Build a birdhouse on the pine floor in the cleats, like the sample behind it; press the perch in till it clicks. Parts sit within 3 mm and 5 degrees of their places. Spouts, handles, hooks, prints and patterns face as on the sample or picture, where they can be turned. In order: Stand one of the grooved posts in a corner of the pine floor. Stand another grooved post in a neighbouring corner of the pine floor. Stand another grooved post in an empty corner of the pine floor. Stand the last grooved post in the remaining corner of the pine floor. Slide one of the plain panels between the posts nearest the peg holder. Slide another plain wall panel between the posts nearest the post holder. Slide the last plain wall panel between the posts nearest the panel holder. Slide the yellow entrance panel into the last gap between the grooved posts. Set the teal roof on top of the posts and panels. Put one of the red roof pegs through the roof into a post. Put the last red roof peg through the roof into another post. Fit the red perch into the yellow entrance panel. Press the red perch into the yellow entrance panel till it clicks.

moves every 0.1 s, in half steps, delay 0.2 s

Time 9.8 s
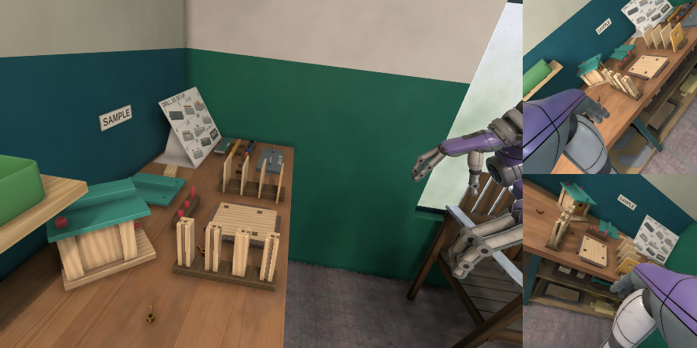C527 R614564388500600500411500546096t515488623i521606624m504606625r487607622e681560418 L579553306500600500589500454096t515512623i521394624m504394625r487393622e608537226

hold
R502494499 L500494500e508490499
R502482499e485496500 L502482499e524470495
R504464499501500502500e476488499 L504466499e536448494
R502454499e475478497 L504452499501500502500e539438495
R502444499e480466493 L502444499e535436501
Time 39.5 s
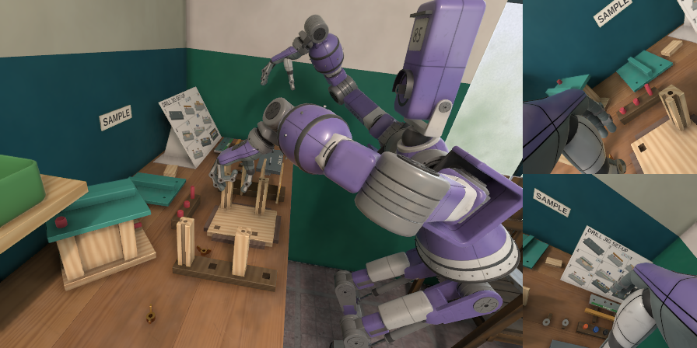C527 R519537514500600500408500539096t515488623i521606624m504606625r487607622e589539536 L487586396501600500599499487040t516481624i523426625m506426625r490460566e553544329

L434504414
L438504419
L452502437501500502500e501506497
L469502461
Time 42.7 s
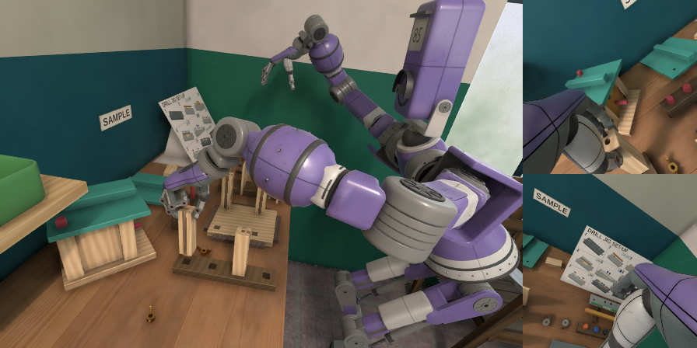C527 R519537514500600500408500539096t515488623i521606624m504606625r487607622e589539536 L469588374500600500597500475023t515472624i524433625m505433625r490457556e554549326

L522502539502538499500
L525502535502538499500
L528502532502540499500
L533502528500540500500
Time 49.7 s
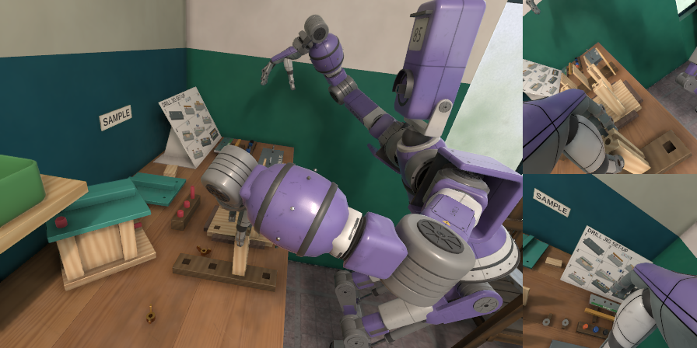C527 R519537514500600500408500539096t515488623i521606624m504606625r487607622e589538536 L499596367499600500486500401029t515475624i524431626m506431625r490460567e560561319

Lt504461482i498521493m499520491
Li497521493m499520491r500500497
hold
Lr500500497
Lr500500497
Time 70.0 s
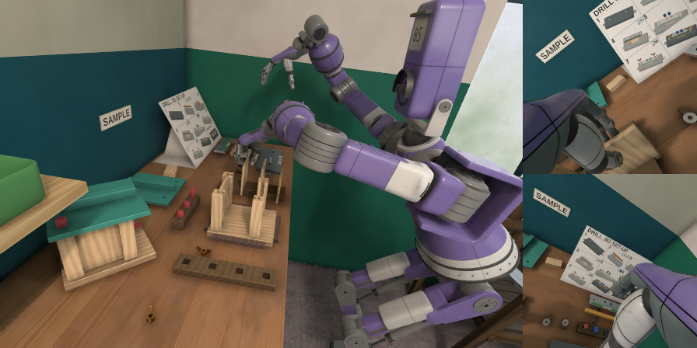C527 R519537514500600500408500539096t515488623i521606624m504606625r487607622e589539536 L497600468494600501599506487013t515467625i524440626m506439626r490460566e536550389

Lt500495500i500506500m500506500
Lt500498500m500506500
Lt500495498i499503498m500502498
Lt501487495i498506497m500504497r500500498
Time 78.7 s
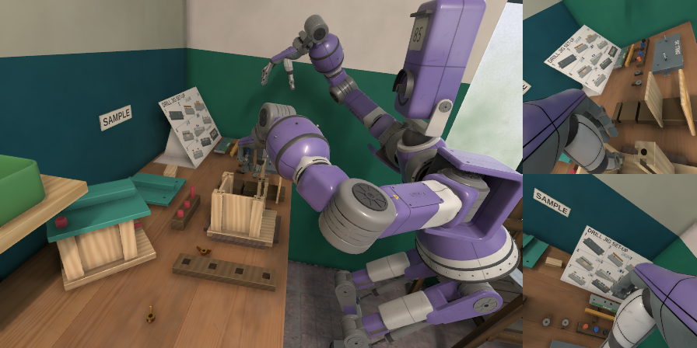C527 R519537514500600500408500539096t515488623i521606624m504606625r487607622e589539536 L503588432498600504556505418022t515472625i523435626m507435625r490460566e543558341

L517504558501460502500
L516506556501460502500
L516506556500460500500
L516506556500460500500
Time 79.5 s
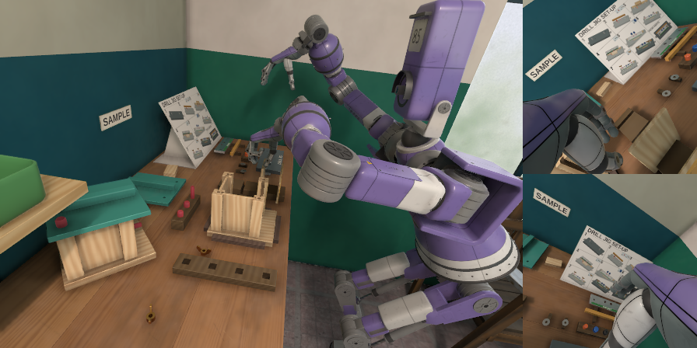C527 R519537514500600500408500539096t515488623i521606624m504606625r487607622e588539536 L510590457495600502594505466022t515472625i523435626m507435625r490460566e536551369

L513508544500468500500
L510504535500476500500
L506502519500486500500
hold
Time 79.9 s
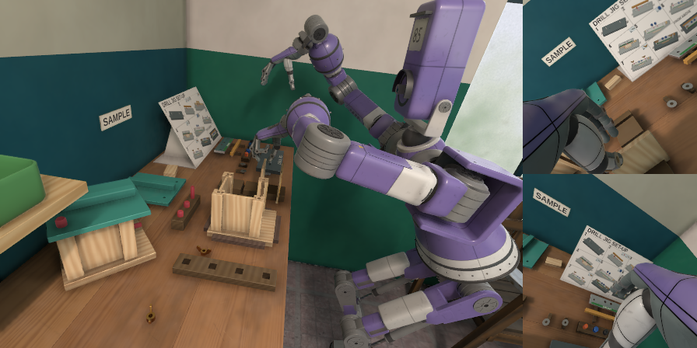C527 R519537514500600500408500539096t515488623i521606624m504606625r487607622e589539536 L512591465495600501599505485022t515472625i523435626m507435625r490460566e536549384

hold
hold
L502508499
L502520499501500502500
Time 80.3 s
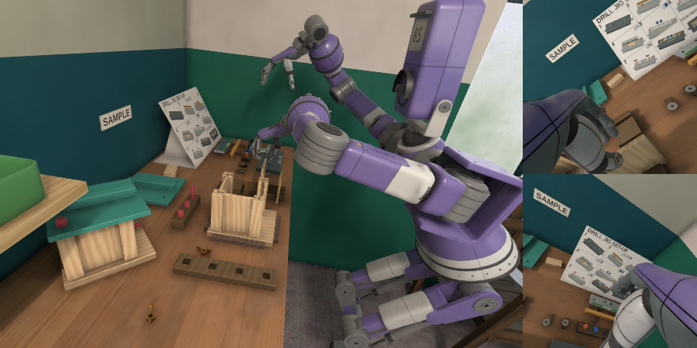C527 R519537514500600500408500539096t515488623i521606624m504606625r487607622e589539536 L513591465495600501599505487022t515472625i523435626m507435625r490460566e536549386

L502534499
L502542499t500497500i500504500m500503500
L500538500498502501500t500494500i500506500m500505500
L498528501i500506500m500505500
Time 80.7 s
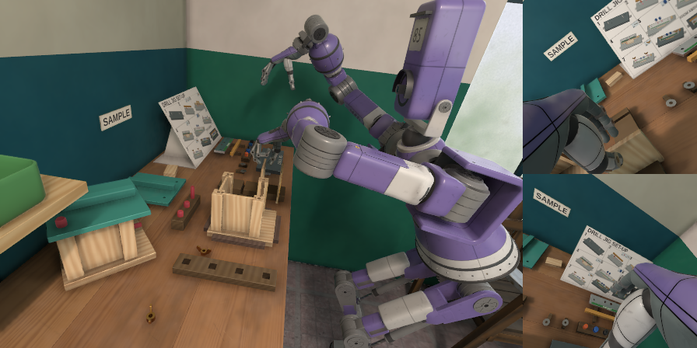C527 R519537514500600500408500539096t515488623i521606624m504606625r487607622e589539536 L513598465494600501599506487019t515470625i523437626m507436625r490460566e536552386

L498514501t500495500i500506500m500505500
L500506500t500495500i500506500m500505500
Lt500495500i500506500m500505500
Lt500495500i500505500m500505500
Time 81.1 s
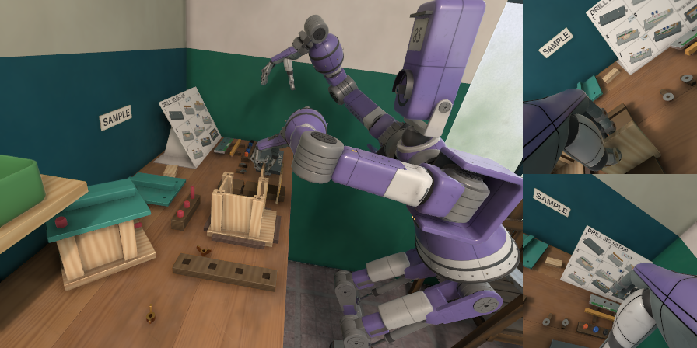C527 R519537514500600500408500539096t515488623i521606624m504606625r487607622e589539536 L513601465494600500599506486007t515465625i524443626m507442625r490460566e535554386

Lt500498499i500503499m500501499
Lt501491497i499505498m499503498
Lt502484494i498508496m499505496r500500497
Lt502480492i498510496m499508496
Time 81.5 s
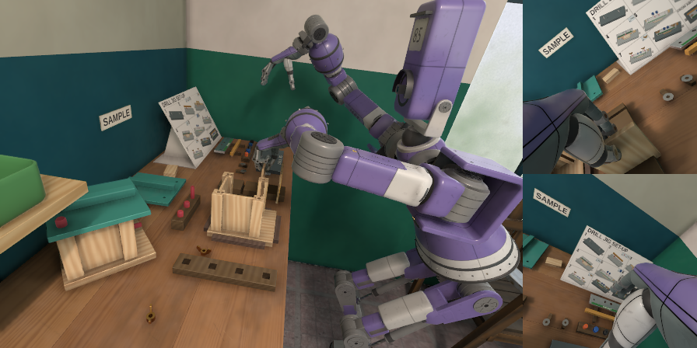C527 R519537514500600500408500539096t515488623i521606624m504606625r487607622e589539536 L513601465494600500599506486005t515464625i524445626m507444625r490460566e535554386

L500498500t502481493r500500497
L500484500r500500497
L500466500i497510496e502478499
L499448496500508500500r500500497e504468490
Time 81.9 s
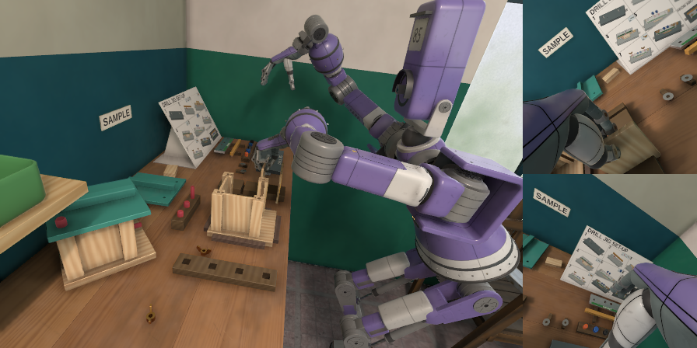C527 R519537514500600500408500539096t515488623i521606624m504606625r487607622e589539536 L513600465494600500599506486003t515463624i525445626m506445625r490460562e535554386

L499438492500516500500e504468477
L499440486500528500500r500499497e502474462
L497448482498536501500e502478452
L496452480498538501500
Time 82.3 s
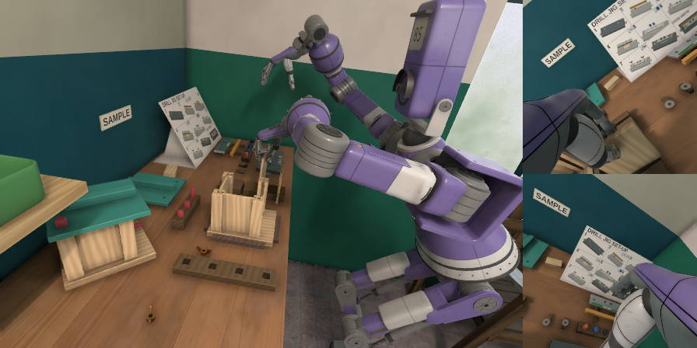C527 R519537514500600500408500539096t515488623i521606624m504606625r487607622e589538536 L513589464494600501597506476003t515463624i524445626m506444625r490460559e536548381

L497452482498538501500r500499499
L497456482498538501500
L497454482500540500500
L496454480500540500500r500499499
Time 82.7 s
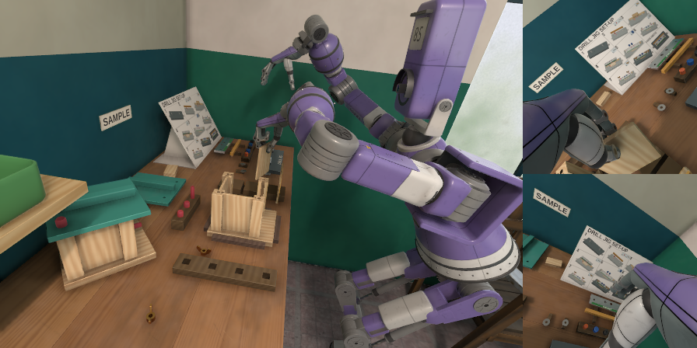C527 R519537514500600500408500539096t515488623i521606624m504606625r487607622e589538536 L512579460493600501586507450003t515463624i524445626m506444625r490458557e537545372

L496458480498538501500
L496462478498538501500
L492464475498538501500
L491472471498538501500
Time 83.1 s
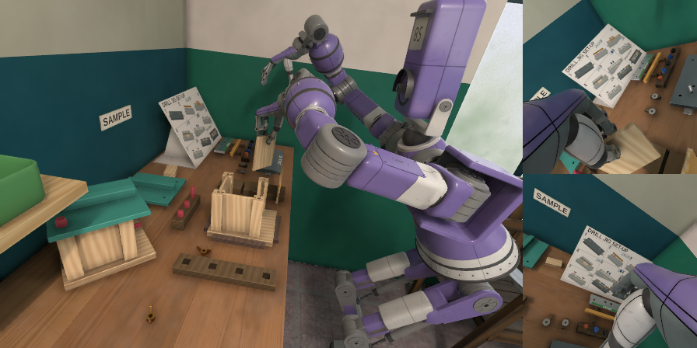C527 R519537514500600500408500539096t515488623i521606624m504606625r487607622e589538536 L511569455493600503566506425003t515463624i524445626m506444625r490458556e537545365

L488478470498540501500
L485484467500538500500e503510475
L484488465501538502500
L482494460499538503500
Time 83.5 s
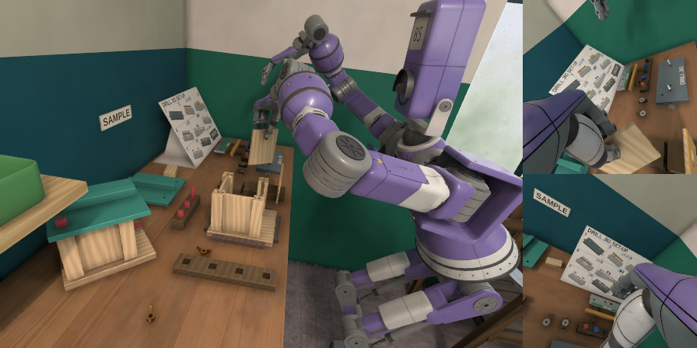C527 R519537514500600500408500539096t515488623i521606624m504606625r487607622e589538536 L509565450494600503546506411003t515463624i524445626m506444625r490458556e538547359

L479500459499538503500
L477502458499538503500
L476504456499540503500
L478504455499540503500
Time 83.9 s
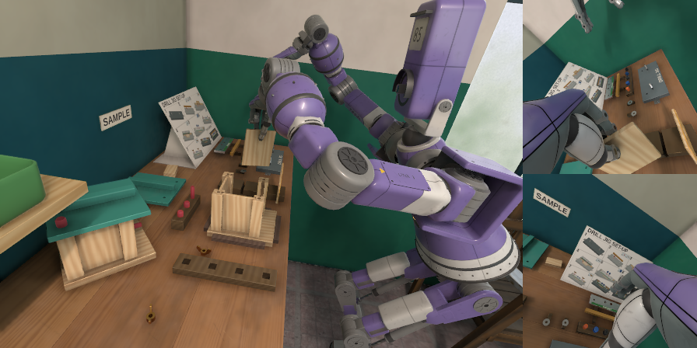C527 R519537514500600500408500539096t515488623i521606624m504606625r487607622e589539536 L505564441493600505519507402003t515463624i524445626m506444625r490458556e538552355

L479504457499538503500
L482504464498532501500
L484504472498526501500
L492502486500514500500
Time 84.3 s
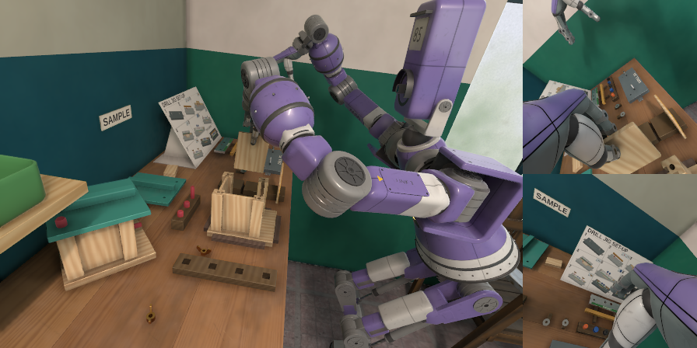C527 R519537514500600500408500539096t515488623i521606624m504606625r487607622e589539536 L500565432493600507493506400003t515463624i524445626m506444625r490458556e538555355

hold
L500500500
hold
L500500500
L503504501499496503500
L503510501497492503500
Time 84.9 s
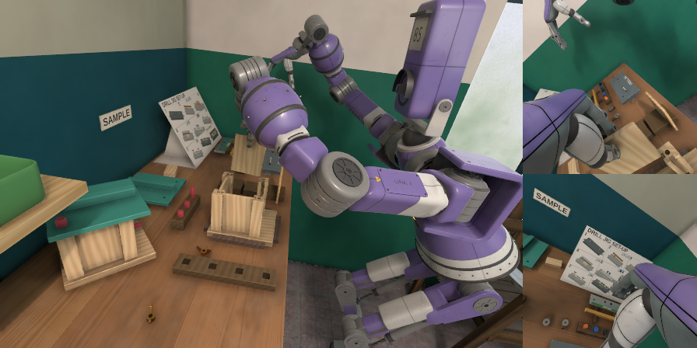C527 R519537514500600500408500539096t515488623i521606624m504606625r487607622e589539536 L499566431494600507487506401003t515463624i524445626m506444625r490458556e537555356

L502514499499492503500
L502514499e502500488
L500510500
hold
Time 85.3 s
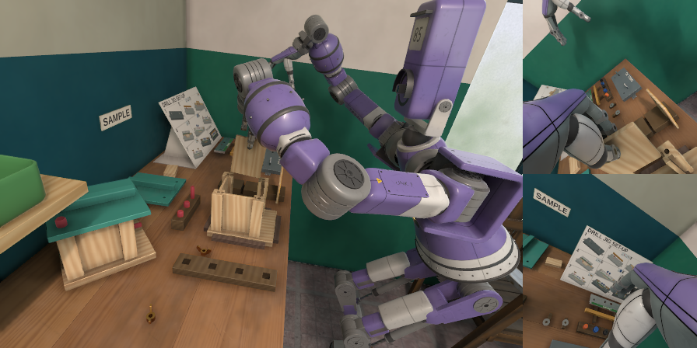C527 R519537514500600500408500539096t515488623i521606624m504606625r487607622e589539536 L499568431492599506491505401003t515463624i524445626m506444625r490458556e538556354

L500498500
hold
hold
L504502499500502500500
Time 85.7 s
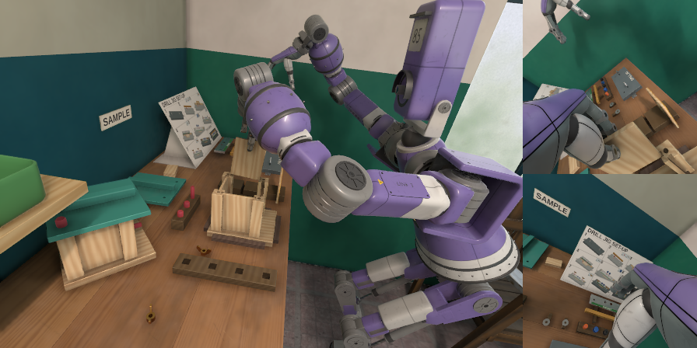C527 R519537514500600500408500539096t515488623i521606624m504606625r487607622e588539536 L499569431492599506491505401003t515463624i524445626m506444625r490458556e538556353

L506504498
L506508498
L502510499
hold
hold
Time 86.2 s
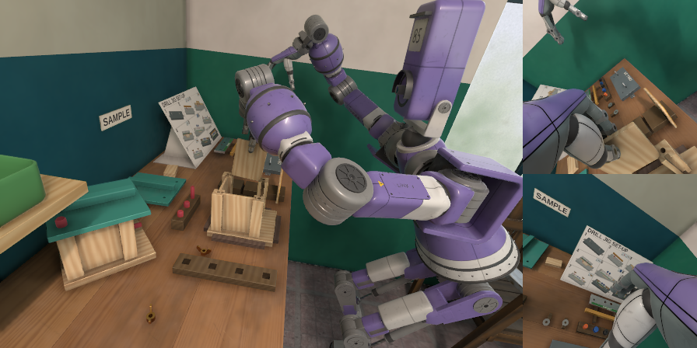C527 R519537514500600500408500539096t515488623i521606624m504606625r487607622e588539536 L500570430492599506490505401003t515463624i524445626m506444625r490458556e538557352

hold
L496512501500500496500
L490526502501500491500
L486548503499500487500
L488562503497500488500
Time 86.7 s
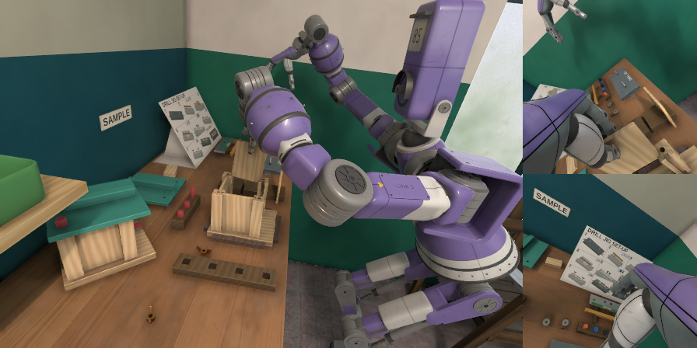C527 R519537514500600500408500539096t515488623i521606624m504606625r487607622e588539536 L500572431494600506490506401003t515463624i524445626m506444625r490458556e538558353

L493580503499500492500i497511495m500507497r500499500
L498586501
L500578500e507538484
L500566500
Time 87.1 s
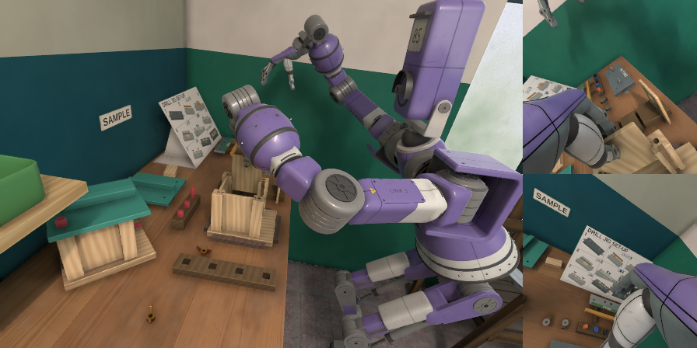C527 R519537514500600500408500539096t515488623i521606624m504606625r487607622e588539536 L498586431501600506490506401003t514463624i523446625m507444625r490457556e538567353

L500546500
L502530499
L500514500
hold
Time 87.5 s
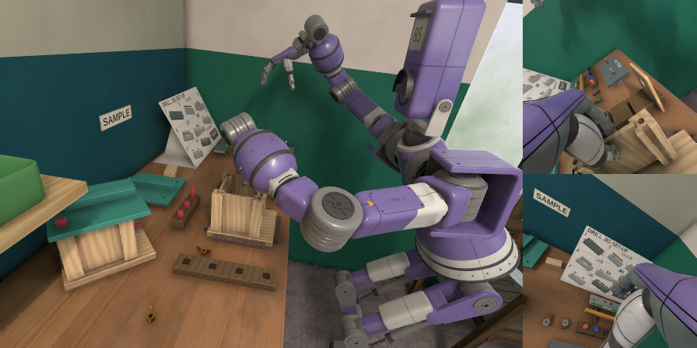C527 R519537514500600500408500539096t515488623i521606624m504606625r487607622e589539536 L498598431501600506490506401003t514463624i523445625m507444625r490457556e539572351

L500506500
Li498510496
Lt502486495i499508497m499505498
Lt501495498i500503499m500502499
L500504500t500501500i500499500m500499500
Lt500501500
L500500500t500502500i499498500m500498500
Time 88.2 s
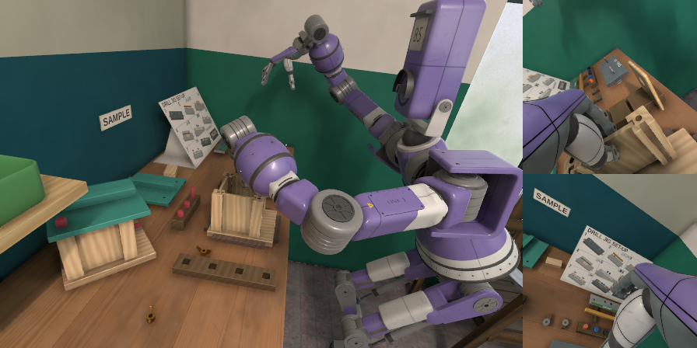C527 R519537514500600500408500539096t515488623i521606624m504606625r487607622e589539536 L498599431500600506490506401005t514464624i524445625m507444625r490457556e539572351

L500486500t500502500i500497500m500497500
L500468500t500505500i500493500m500494500r500501501
L503446501500498500500t501507500i500492500m500493500r500502505
L507434506500492500500t501505500r500503507
L514448514499480498500i500497500m499497500r500502507
